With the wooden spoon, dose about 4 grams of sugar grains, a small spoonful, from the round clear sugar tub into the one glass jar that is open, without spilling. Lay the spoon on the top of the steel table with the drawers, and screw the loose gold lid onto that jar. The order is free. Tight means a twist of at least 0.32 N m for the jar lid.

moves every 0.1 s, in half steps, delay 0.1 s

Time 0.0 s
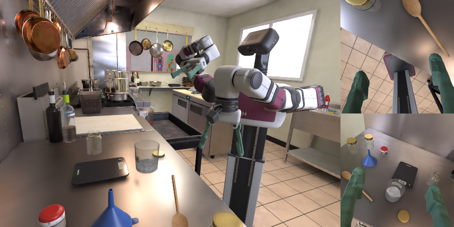C514 R511508455430550448442504582100e518486534 L541560379500600500408500539100e595521400

hold
R500496500 L500496500
R500486500e500486500 L500484500e500486500
R502472501e500468500 L500470500e500472500
R502458501e500458500 L502458501e500458500
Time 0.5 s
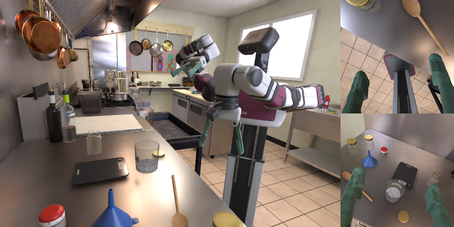C514 R510506455430550448442504582100e519485534 L541558379500600500408500540100e595520400

R502448501e506456502 L502450501e499448502
R502450501e506458502 L500450500e500450500
R500454500e504458502 L500454500e500454500
R500458500e500460500 L500458500e500458500
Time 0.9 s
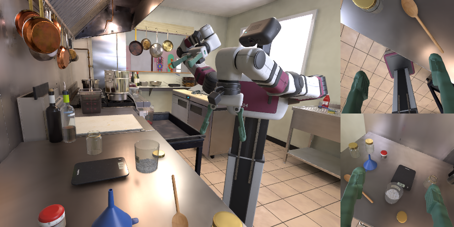C514 R511495455430550448442504582100e519476534 L541547379500600500408500539100e595509400

R500460500e498460499 L500460500e500460500
R500460500e500458500 L500460500e500460500
R500460500e500458500 L500460500e500460500
R500460500e500458500 L500460500e500460500
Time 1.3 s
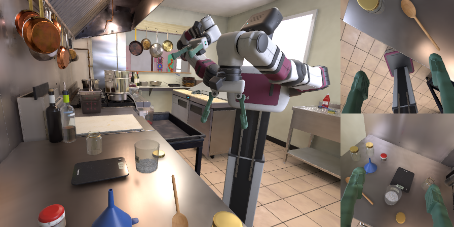C514 R511486455430550448442504582100e519467535 L541538379500600500408500539100e595500400

R500458500e500460500 L502460501e500460500
R500464500e498462499 L500464500e500466500
R500478500e491466496 L500476500e501478498
R500490500
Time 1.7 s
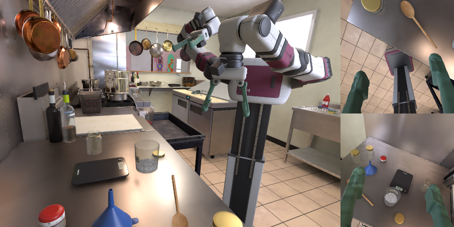C514 R511479455430550448442504582100e519458534 L541531379500600500408500539100e595491400

hold
hold
hold
R502500501
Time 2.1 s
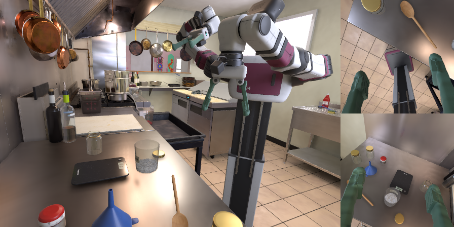C514 R510478455430550448442504582100e518456534 L541530379500600500408500539100e595491400

R501502498503500499460
R498514488508496497460
R493532474515490491460
R488562454526480478500 L499500497
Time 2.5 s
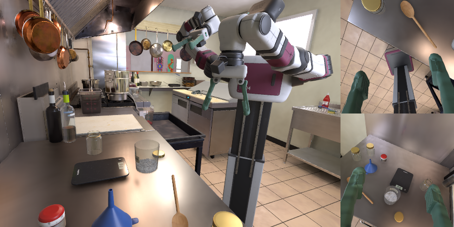C514 R510480453432553449441502580100e518455533 L541529380500600500408500539100e595491400

R484588439536472469500
R485602436536466465460
R493604437530464463465e412588419
R500606437522460461500e451564456
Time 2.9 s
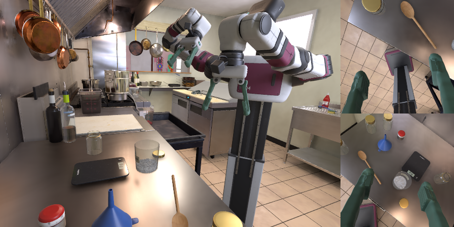C514 R508499441460578453424500565071e498464516 L541530379500600500408500539100e595490400

R504608443516458461500e472562480
R505606450505458465500
R502606451499460471500
R499612450494460483500
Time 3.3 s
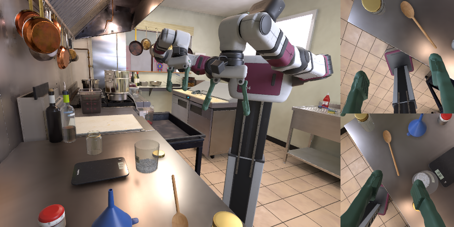C514 R507520430494589455411516543050e488483508 L541530379500600500408500540100e595490400

R497616449492462493500
R499616454493466501500
R506614459498470510500
R511614463506474517500
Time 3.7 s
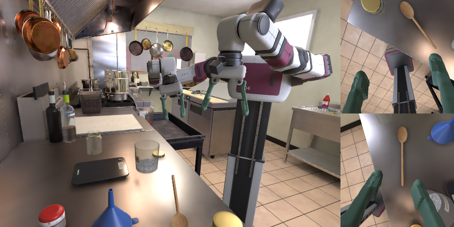C514 R506549418515587453404524513050e488519500 L540530379500600500408500540100e595490400

R511614463513478520500
R508616464524482521500
R506616464533486520500
R505612467542490519500
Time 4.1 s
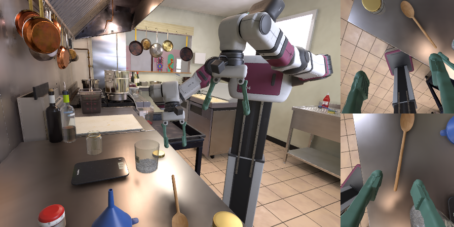C514 R509575411510594467401511499050e501544486 L541529380500600500408500539100e595490400

R504604474544490518500
R503576482537492515500
R501546492526494511500
R498520499
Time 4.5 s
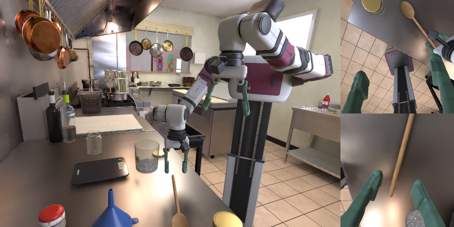C514 R510595405502600497400501494050e515553467 L541530379500600500408500539100e595490400

R497504501
hold
R500498500500500500500
hold
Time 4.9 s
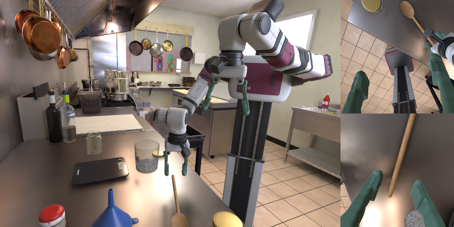C514 R509597406500600500400500493050e517553464 L541529380500600500408500539100e595490400

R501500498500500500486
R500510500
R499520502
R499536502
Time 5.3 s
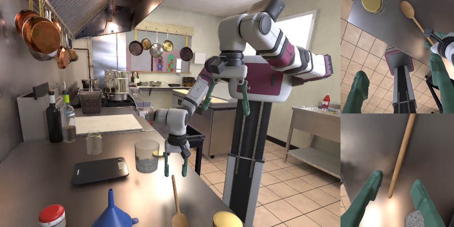C514 R509598405500600500400500493049e517553464 L541530379500600500408500540100e595490400

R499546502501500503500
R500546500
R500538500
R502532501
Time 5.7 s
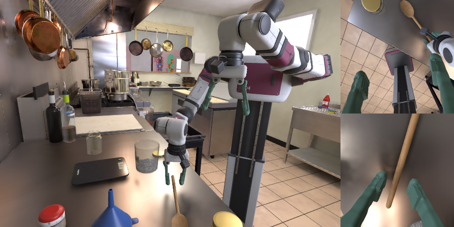C514 R509607406499600501400500493036e520555464 L541529379500600500408500539100e595490400

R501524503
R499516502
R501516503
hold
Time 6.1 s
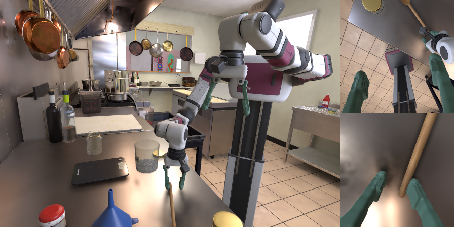C514 R509611405498600500400498493036e521556465 L541529380500600500408500539100e595490400

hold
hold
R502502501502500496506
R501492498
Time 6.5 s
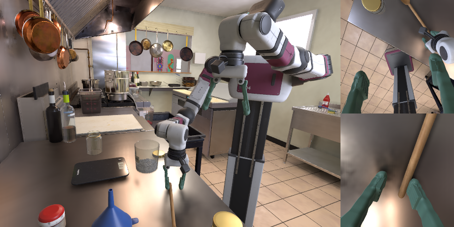C514 R509611405498600500400498493036e521556465 L541529380500600500408500539100e595490400

R495482476502502496500
R491476453502502496500
R489490442502502496500
R490506444501502498496
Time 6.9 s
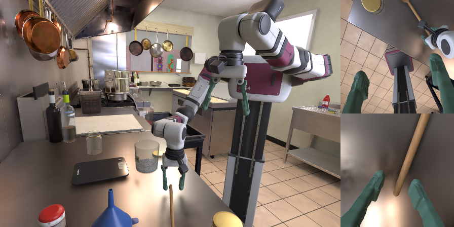C514 R507608399501600501400501494042e520553459 L541529379500600500408500539100e595490400

R494516461
R497522481498500499500
R500524496
R500520500
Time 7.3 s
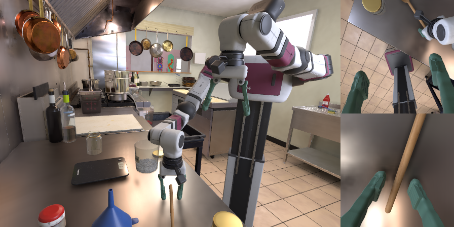C514 R506613392502600501400502495038e520546449 L541530379500600500408500539100e595490400

R501518503
R501520503
hold
hold
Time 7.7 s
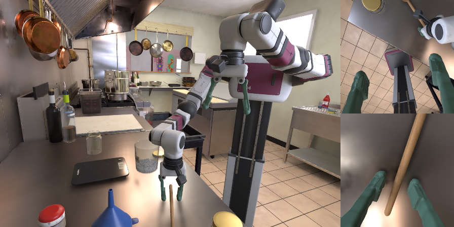C514 R506613392500600500400500495038e520545448 L542529380500600500408500540100e595490400

hold
hold
R499520502502504496497
R499518502503506497490
R501518503503504497463
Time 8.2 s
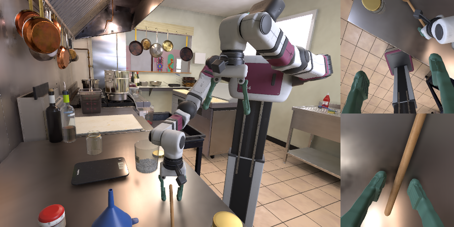C514 R506613392500600500400500495038e520545448 L542529380500600500408500540100e595490400

hold
hold
R503518503502502496500
hold
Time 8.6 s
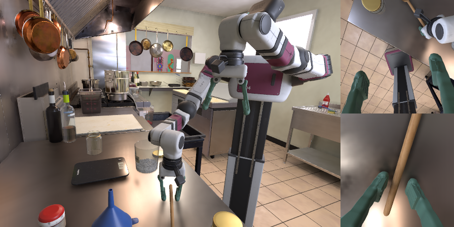C514 R505613391500600500400500497031e520545448 L541529380500600500408500539100e595490400

hold
hold
R514514503
R510506502
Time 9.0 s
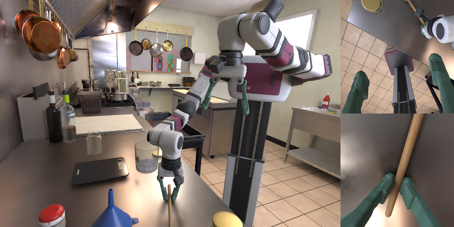C514 R505613392501600500400501498011e520545448 L541529380500600500408500540100e595490400

R507492503
R501468503501502498500
R496438500497506497500
R493414506489518489500 L501498503
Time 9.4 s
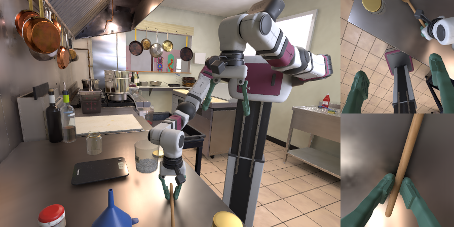C514 R506612392502600501400502498011e520546449 L541530379500600500408500539100e595490400

R488400513483532482500
R481392516479550477500 L500500504
R472388515478568474500
R469394511482580471500
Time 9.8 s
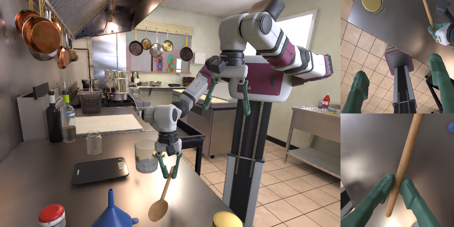C514 R503590393511598487403514521011e511545458 L541529379500600500408500540100e595490400

R468406509488584471500
R470418505493588469500
R470428505496590468500
R471436508501590466500
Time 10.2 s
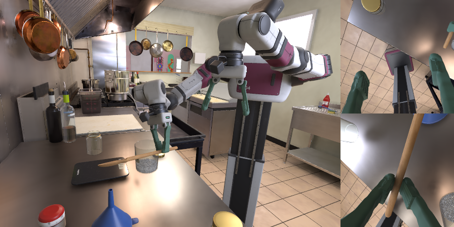C514 R496569396516593467438536570011e500538468 L541530379500600500408500540100e595490400

R471444508504590463500
R471450508505590461500
R470454510506588459500
R471458512506586459500
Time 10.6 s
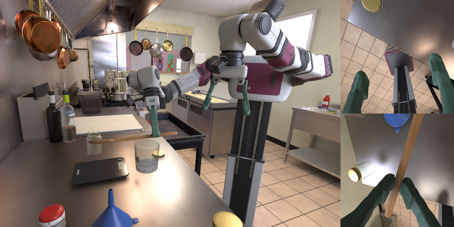C514 R490556398516589458508541591011e494531474 L541530379500600500408500539100e595491400

R475462514505586457500
R478466511499584454500
R481472510495582455500
R484480508492578456500
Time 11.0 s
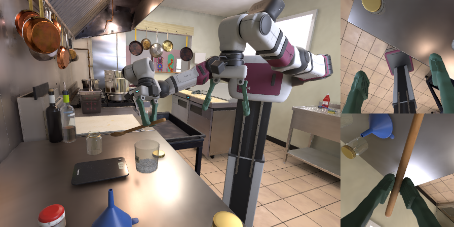C514 R484548400515585450572525564011e490525480 L541530379500600500408500539100e595490400

R489488506489570459500
R494494504487552469500
R497498503491532479500
R500500500496514490500
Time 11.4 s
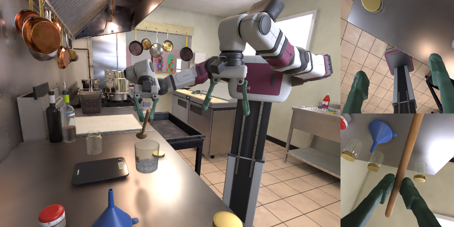C514 R481545402510576436598502518011e489524491 L541530379500600500408500539100e595490400

R501500498499504497500
hold
R500500500 L500500500
hold
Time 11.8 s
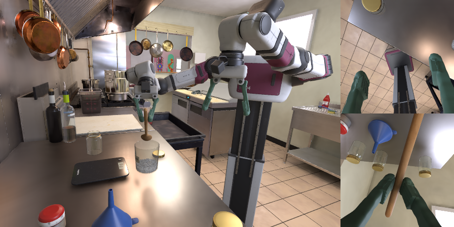C514 R481545402509575434599498512011e489524492 L541530379500600500408500539100e595490400

R501498503
R503492503497500503500
R507492505494500504500
R506520513488500502500
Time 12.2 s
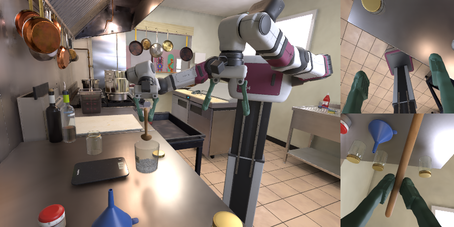C514 R481544402509574433599499512011e489523493 L541530379500600500408500539100e595490400

R501552524484500498500
R498556536476498497500
R495542545469498496500
R493528553465500495500
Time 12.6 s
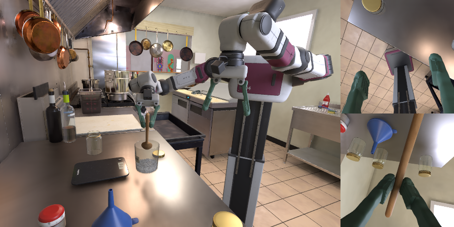C514 R482552406509565425599500512011e492527505 L541530379500600500408500539100e595490400

R493522553467502495500
R494522541477502497500
R497526524
R499530513
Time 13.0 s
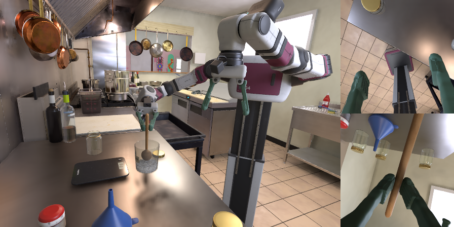C514 R480558418510547412599500512011e499530520 L541529380500600500408500540100e595490400

R500530506504500500500
R499530502514500502500
R502528494524500503500
R505514478533498505500
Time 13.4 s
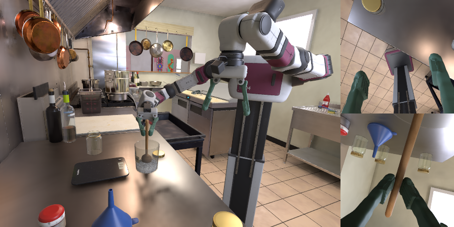C514 R480564419510550414599500512011e500533520 L541530379500600500408500539100e595490400

R505500465539498505500
R505498457545500505500
R504500454545502507500
R504502454538502507500
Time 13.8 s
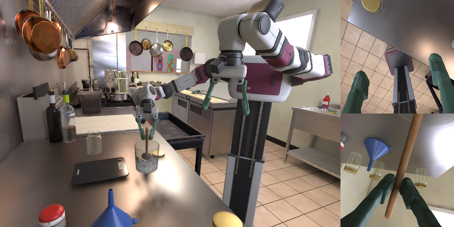C514 R481566413509572431599500513011e495532507 L541529380500600500408500539100e595490400

R507502457531500504500
R506498468519500501500
R505494478508500501500
R505494489
